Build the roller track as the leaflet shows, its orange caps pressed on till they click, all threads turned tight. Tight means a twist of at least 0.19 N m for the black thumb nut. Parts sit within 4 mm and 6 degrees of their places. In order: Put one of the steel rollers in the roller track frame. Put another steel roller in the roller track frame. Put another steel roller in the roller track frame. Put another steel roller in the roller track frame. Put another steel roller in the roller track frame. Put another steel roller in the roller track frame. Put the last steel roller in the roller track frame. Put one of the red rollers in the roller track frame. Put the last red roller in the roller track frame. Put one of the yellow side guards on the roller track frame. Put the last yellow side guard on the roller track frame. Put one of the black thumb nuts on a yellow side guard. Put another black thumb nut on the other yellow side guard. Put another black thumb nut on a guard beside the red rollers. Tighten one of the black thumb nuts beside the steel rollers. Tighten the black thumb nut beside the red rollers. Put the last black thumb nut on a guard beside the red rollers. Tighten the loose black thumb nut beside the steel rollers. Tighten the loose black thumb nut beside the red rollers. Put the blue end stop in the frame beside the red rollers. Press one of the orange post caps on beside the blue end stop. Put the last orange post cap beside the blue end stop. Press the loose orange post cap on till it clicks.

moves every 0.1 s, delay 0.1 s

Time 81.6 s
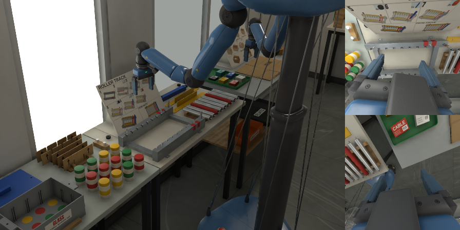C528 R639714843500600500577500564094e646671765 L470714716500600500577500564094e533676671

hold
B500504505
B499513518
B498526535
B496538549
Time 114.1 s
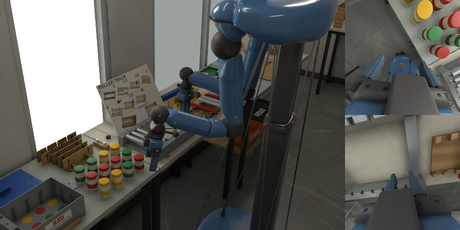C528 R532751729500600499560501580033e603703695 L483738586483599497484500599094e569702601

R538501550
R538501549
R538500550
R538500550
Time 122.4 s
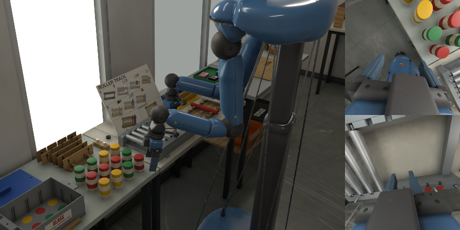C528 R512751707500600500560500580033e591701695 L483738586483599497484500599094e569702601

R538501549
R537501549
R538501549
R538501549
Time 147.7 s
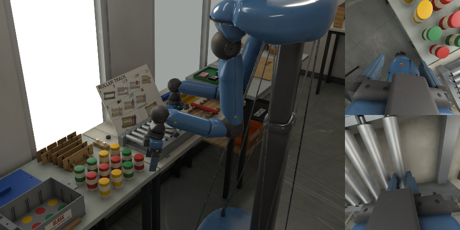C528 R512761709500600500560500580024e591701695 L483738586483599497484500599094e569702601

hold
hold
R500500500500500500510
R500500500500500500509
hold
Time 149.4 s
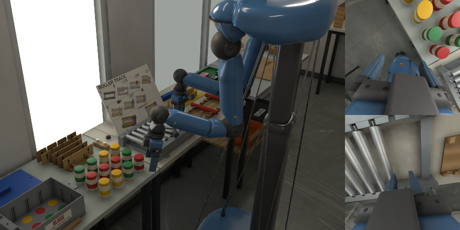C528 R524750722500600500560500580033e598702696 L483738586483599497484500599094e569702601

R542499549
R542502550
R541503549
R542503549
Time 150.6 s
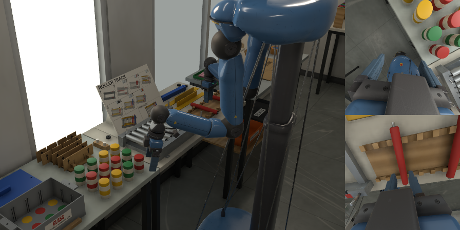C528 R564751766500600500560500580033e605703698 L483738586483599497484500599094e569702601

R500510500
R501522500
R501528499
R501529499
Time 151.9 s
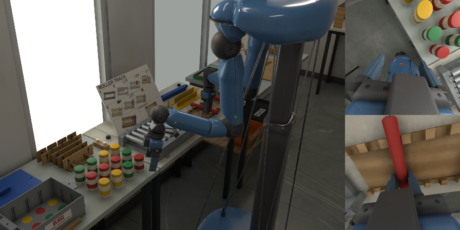C528 R564768765500600500560500580025e606703698 L483738586483599497484500599094e569702601

hold
hold
R498484498
R495468494
R486458484
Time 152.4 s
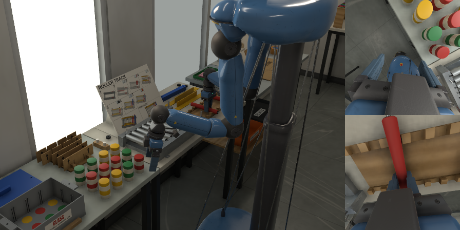C528 R563763765500600500560499580024e606703697 L483738586483599497484500599094e569702601

R477455474
R469461465
R463472458
R459482454
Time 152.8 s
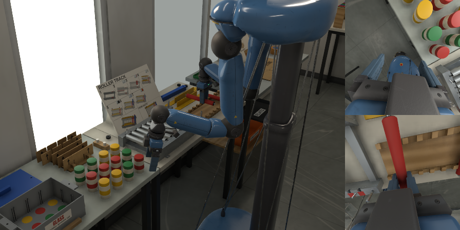C528 R552746753501600501560499580024e605703695 L483738586483599497484500599094e569702601

R457489453
R457494453
R457499453
R459509454
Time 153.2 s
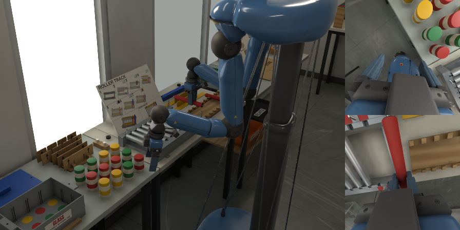C528 R533742733501600501560499580024e600702696 L483738586483599497484500599094e569702601

R463519458
R474525472
R487526486
R496517494
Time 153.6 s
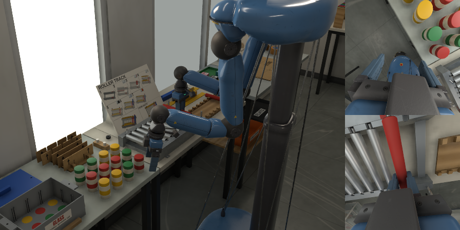C528 R519751718501600501560499580024e595702696 L483738586483599497484500599094e569702601

R499505498
hold
hold
R500508500
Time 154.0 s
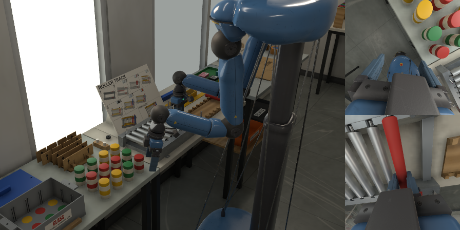C528 R518754718500600500560500580024e595702696 L483738586483599497484500599094e569702601

R500517500
R500517500
R500513500
hold
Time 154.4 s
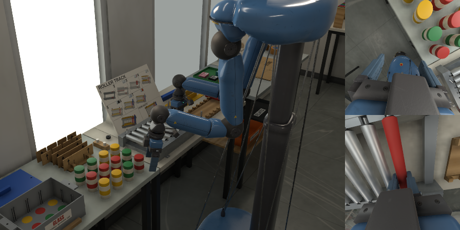C528 R518760718500600500560500580024e595702696 L483738586483599497484500599094e569702601

R500501500
hold
hold
R500500500500500500510
R501500500500500500509
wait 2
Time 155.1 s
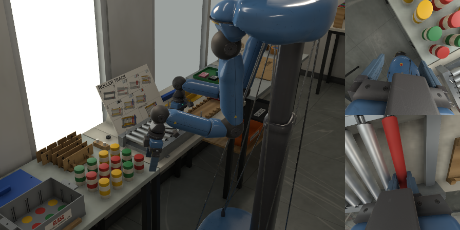C528 R518761718500600500560500580024e595702696 L483738586483599497484500599094e569702601

hold
hold
hold
hold
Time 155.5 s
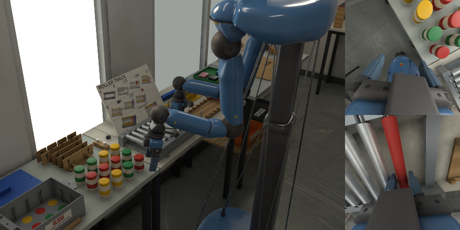C528 R518761718500600500560500580033e595702696 L483738586483599497484500599094e569702601

hold
hold
R500486501
R503474505
R513475517
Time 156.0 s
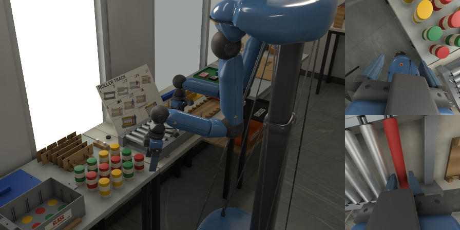C528 R519756719500600500560500580033e595702696 L483738586483599497484500599094e569702601

R524483529
R531491539
R536497545
R537500547500500500500
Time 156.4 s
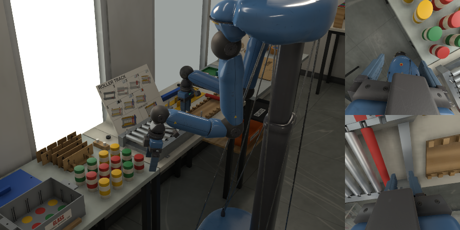C528 R532751734500600500560500580033e602702696 L483738586483599497484500599094e569702601

R537501547
R537501547
R537501547
R537501547
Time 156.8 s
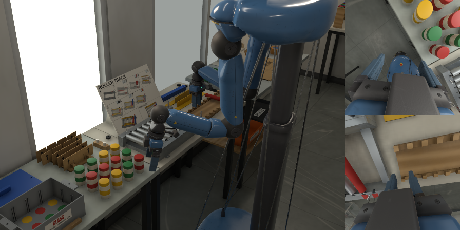C528 R549751754499600499560501580033e604703697 L483738586483599497484500599094e569702601

R538501548
R537501548
R537501548
R537500548
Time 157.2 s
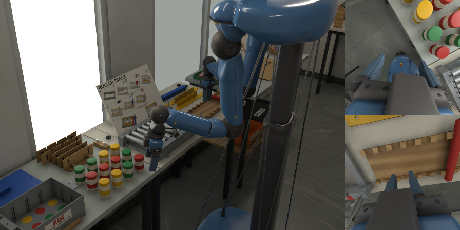C528 R567752774499600499560501580033e603702704 L483738586483599497484500599094e569702601

R537500548
R537500547
R535501545
R529501537
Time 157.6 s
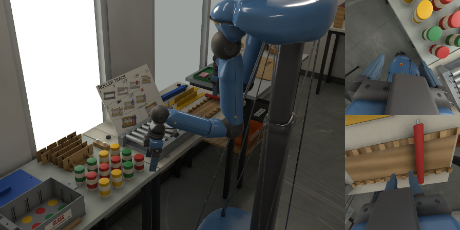C528 R583752794500600499560501580033e603699717 L483738586483599497484500599094e569702601

R521500527
R510499514
R502499504
hold
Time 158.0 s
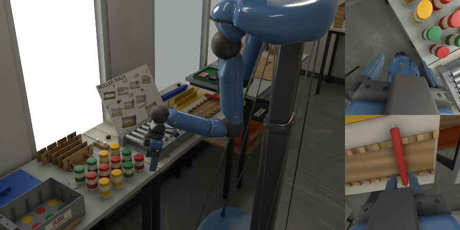C528 R589752801500600500560500580033e603697722 L483738586483599497484500599094e569702601

hold
R501510498
R503521498
R503528498
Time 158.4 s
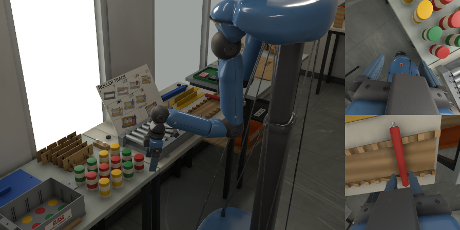C528 R590756800500600500560500580033e604698722 L483738586483599497484500599094e569702601

R502529498
R501524499
R500517500
R500509500
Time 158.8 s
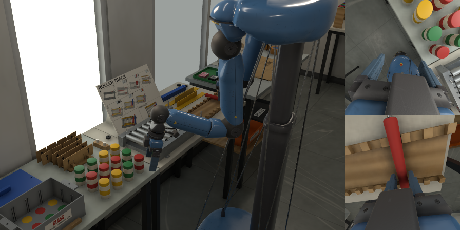C528 R590767800500600500560500580033e604698722 L483738586483599497484500599094e569702601

hold
R500500500
R500500500500500500467
hold
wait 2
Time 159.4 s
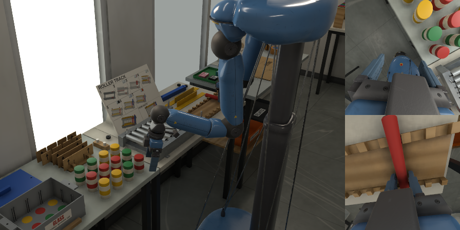C528 R590768800500600500560500580033e604698722 L483738586483599497484500599094e569702601

hold
hold
hold
hold
R497484497
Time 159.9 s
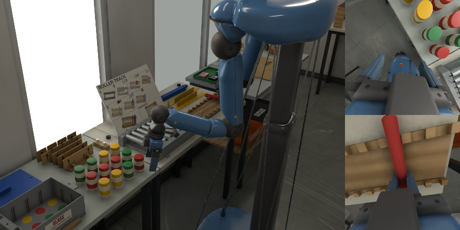C528 R590768800500600500560500580024e604698722 L483738586483599497484500599094e569702601

R493470491
R482468478
R472473464
R465480456
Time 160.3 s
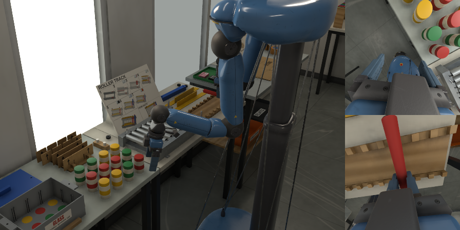C528 R582756791501600500560499580024e603700714 L483738586483599497484500599094e569702601

R461487452
R460490451
R460491451
R460491451
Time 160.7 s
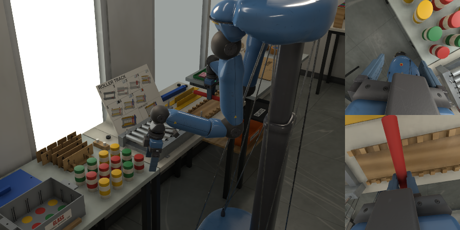C528 R564750770501600500560499580024e603702701 L483738586483599497484500599094e569702601

R460490451
R460490451
R460491451
R460491451
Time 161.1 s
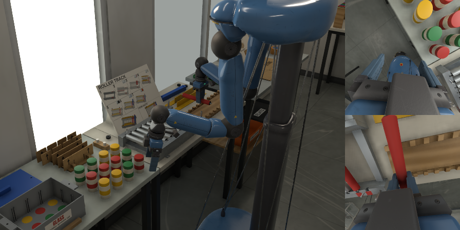C528 R546746749501600501560499580024e604703697 L483738586483599497484500599094e569702601

R460494451
R460502453
R464511457
R475520470
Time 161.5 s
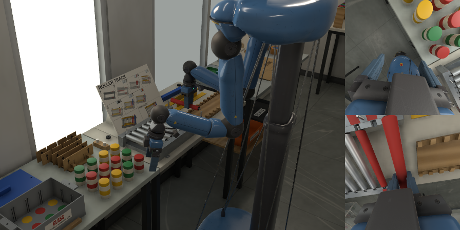C528 R529747730501600500560499580024e600702696 L483738586483599497484500599094e569702601

R487524484
R495515494
R499505499
hold
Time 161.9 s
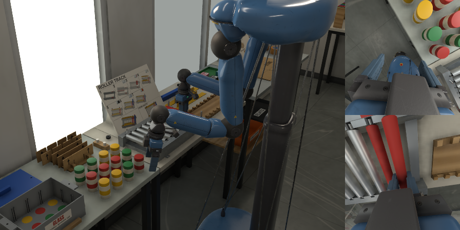C528 R525754725500600500560500580024e599702696 L483738586483599497484500599094e569702601

hold
R499507500
R499516501
R499517501
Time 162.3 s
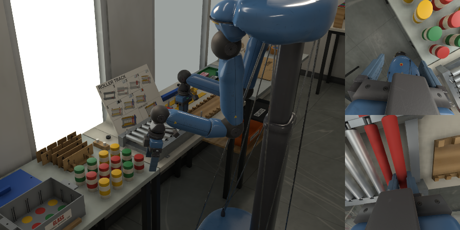C528 R525758726500600500560500580024e599702696 L483738586483599497484500599094e569702601

R500513500
hold
R501501500
hold
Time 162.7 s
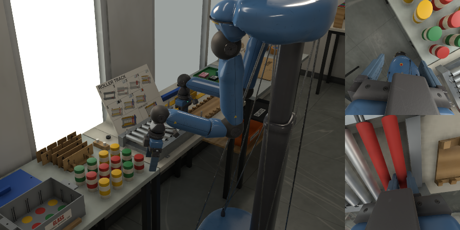C528 R525761726500600500560500580024e599702696 L483738586483599497484500599094e569702601

hold
R500500500500500500510
R500500500500500500509
hold
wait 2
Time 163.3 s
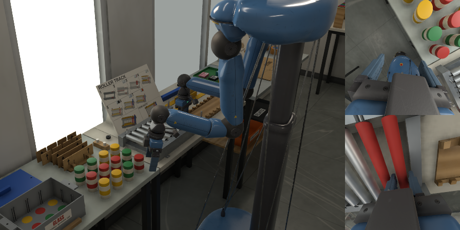C528 R525761726500600500560500580034e599702696 L483738586483599497484500599094e569702601

hold
hold
hold
hold
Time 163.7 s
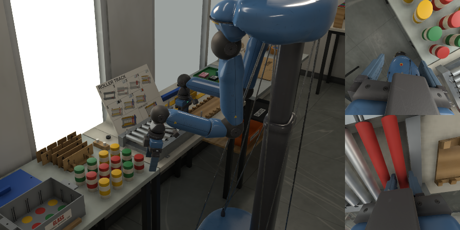C528 R525761726500600500560500580033e599702696 L483738586483599497484500599094e569702601

R500490500
R500480500
R500478500
R500481500
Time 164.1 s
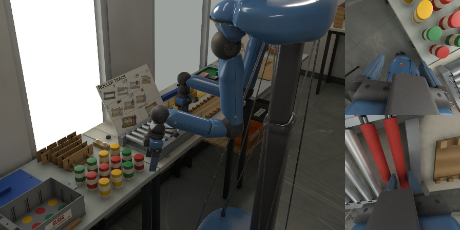C528 R525756726500600500560500580033e599702696 L483738586483599497484500599094e569702601

R500489500
hold
R500500500
hold
B500500501
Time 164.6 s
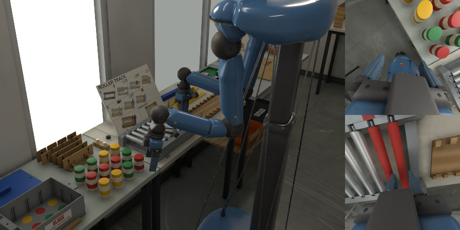C528 R525752726500600500560500580033e598702696 L483738586483599497484500599094e569702601

B501500507
B503499517
B505498530
B507496541
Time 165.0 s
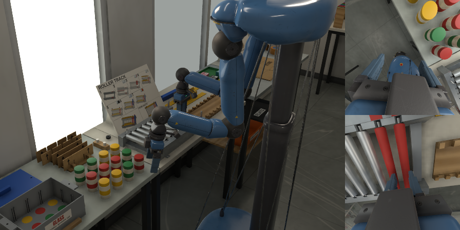C528 R520752723500600500556500583033e595702697 L485738581483599496479500598094e570702601

B509496551
B511495560
B512495567
B513494571
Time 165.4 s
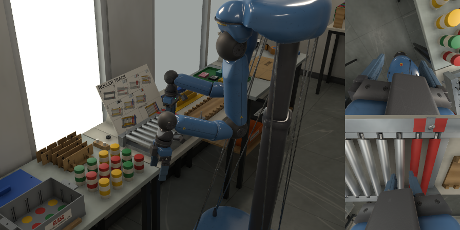C528 R502752711500600500540500592033e581702699 L493738566484599493462500592094e573702600

B514495574
B514495575
B513495574
B512494571
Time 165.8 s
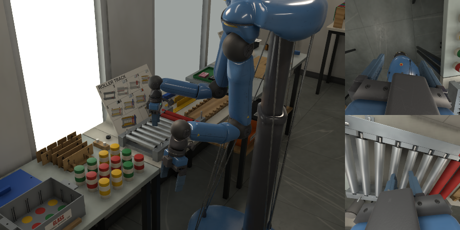C528 R483752692500600500518500598033e562702698 L508738548486599490441500581094e578702600

B511495565
B510496557
B509496549
B507497539
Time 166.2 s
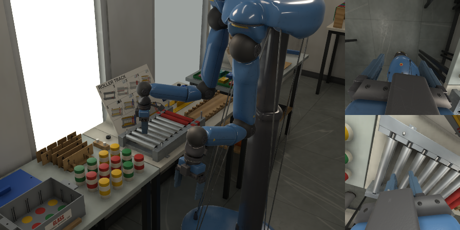C528 R472752674500600500500500600033e548702694 L522738537488599488428500569094e581702601

B505498527
B502499514
hold
hold
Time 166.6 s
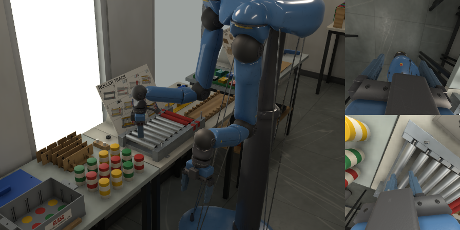C528 R469752668500600500494500600033e544702693 L526738534489599487424500565094e582702601

hold
hold
hold
R504496513500506500493
